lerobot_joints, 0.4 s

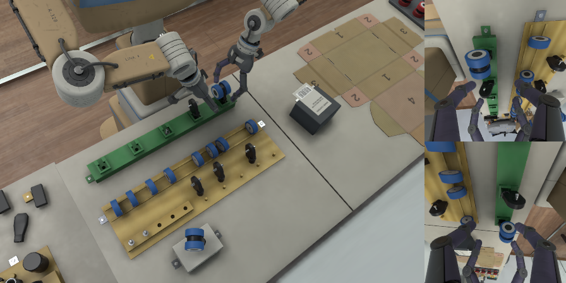R joints 69 9 -93 100 -61 -25 -10, 309 22 123, 7 40 -92, -100 1 -7, 71, tips 0 -44 146, 0 44 147. L joints 79 30 -107 116 -50 -19 -14, 304 97 124, 5 -38 -92, 100 0 6, 71, tips 0 44 146, 0 -44 147. Torso joints 599. Base. Camera 745 -360 942, -33 34 -88, 58 81 9
{"right_j1.pos": 68.7, "right_j2.pos": 9.5, "right_j3.pos": -93.0, "right_j4.pos": 99.9, "right_j5.pos": -61.5, "right_j6.pos": -24.5, "right_j7.pos": -10.5, "right_grip.pos": 56, "right_thumb_x.pos": 0.0, "right_thumb_y.pos": -43.5, "right_thumb_z.pos": 146.1, "right_index_x.pos": 0.0, "right_index_y.pos": 43.7, "right_index_z.pos": 146.8, "left_j1.pos": 78.7, "left_j2.pos": 30.4, "left_j3.pos": -106.9, "left_j4.pos": 116.1, "left_j5.pos": -49.7, "left_j6.pos": -18.6, "left_j7.pos": -14.1, "left_grip.pos": 56, "left_thumb_x.pos": 0.0, "left_thumb_y.pos": 43.8, "left_thumb_z.pos": 146.1, "left_index_x.pos": 0.0, "left_index_y.pos": -43.6, "left_index_z.pos": 146.5, "t1.pos": 598.6, "forward.pos": 0.0, "left.pos": 0.0, "turn_left.pos": 0.0}

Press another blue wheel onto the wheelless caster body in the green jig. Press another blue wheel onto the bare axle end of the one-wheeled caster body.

{"right_j1.pos": 67.8, "right_j2.pos": 24.1, "right_j3.pos": -93.6, "right_j4.pos": 100.3, "right_j5.pos": -55.3, "right_j6.pos": -20.6, "right_j7.pos": -25.9, "right_grip.pos": 56, "right_thumb_x.pos": 0.0, "right_thumb_y.pos": -43.8, "right_thumb_z.pos": 146.3, "right_index_x.pos": 0.0, "right_index_y.pos": 43.5, "right_index_z.pos": 146.8, "left_j1.pos": 76.4, "left_j2.pos": 18.9, "left_j3.pos": -105.9, "left_j4.pos": 99.5, "left_j5.pos": -47.9, "left_j6.pos": -17.1, "left_j7.pos": -18.1, "left_grip.pos": 56, "left_thumb_x.pos": 0.0, "left_thumb_y.pos": 44.2, "left_thumb_z.pos": 145.6, "left_index_x.pos": 0.0, "left_index_y.pos": -43.9, "left_index_z.pos": 146.4, "t1.pos": 598.5, "forward.pos": 0.0, "left.pos": -0.1, "turn_left.pos": 0.0}
